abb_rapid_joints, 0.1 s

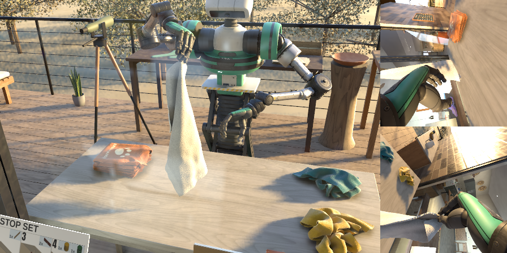R joints 103 25 -67 66 96 -63 -45, 627 -32 1379, 54 7 -84, 18 96 20, 0, tips 16 39 125, 22 53 126, 4 46 124, -12 47 122, -28 49 110. L joints 18 52 -36 119 45 -33 -49, 497 120 1019, 76 1 -65, -12 98 -14, 43, tips 15 -18 124, 21 -76 125, 4 -76 125, -12 -77 122, -28 -79 109. Torso joints 376. Base. Camera 1795 398 1733, -84 -30 -45, -32 95 -4
T_ROB_R: MoveAbsJ [103.0,25.2,-67.4,65.8,95.5,-63.2,-44.8], vmax, fine, tool0;
T_ROB_R: g_MoveTo 0.0;
T_ROB_R: Set_thumb [15.7,39.2,125.3];
T_ROB_R: Set_index [21.8,52.9,126.4];
T_ROB_R: Set_middle [4.1,45.6,124.3];
T_ROB_R: Set_ring [-12.5,46.7,121.6];
T_ROB_R: Set_little [-28.1,49.0,109.6];
T_ROB_L: MoveAbsJ [18.4,51.6,-35.6,119.5,45.1,-33.1,-48.7], vmax, fine, tool0;
T_ROB_L: g_MoveTo 43.1;
T_ROB_L: Set_thumb [15.1,-17.8,124.2];
T_ROB_L: Set_index [20.9,-75.8,125.2];
T_ROB_L: Set_middle [3.8,-76.1,125.3];
T_ROB_L: Set_ring [-12.2,-77.2,121.7];
T_ROB_L: Set_little [-28.0,-78.5,109.4];
Set_torso [376.0];
Set_base [0.0,0.0,0.0];

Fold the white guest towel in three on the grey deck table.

T_ROB_R: Set_thumb [21.0,82.0,101.1];
T_ROB_R: Set_index [18.4,26.1,113.2];
T_ROB_R: Set_middle [5.2,36.6,118.6];
T_ROB_R: Set_ring [-12.5,46.6,121.6];
T_ROB_R: Set_little [-27.9,49.8,109.6];
T_ROB_L: g_MoveTo 43.4;
T_ROB_L: Set_thumb [15.2,-17.5,124.2];
T_ROB_L: Set_index [20.9,-75.9,125.2];
T_ROB_L: Set_middle [3.8,-76.0,125.3];
T_ROB_L: Set_ring [-12.2,-76.7,121.6];
T_ROB_L: Set_little [-28.0,-78.4,109.4];
Set_base [0.0,0.1,0.0];
